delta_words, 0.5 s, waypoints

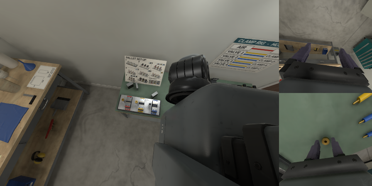R 438 963 195, 0 100 0, 86 0 -51, 39. L -247 694 -442, -39 91 -15, -3 -18 -98, 94. Base. Head -80 69. Camera 998, 0 93 36, 100 0 0

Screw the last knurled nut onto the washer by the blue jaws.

R down 20 tipaway 0 L right 0 B500500500
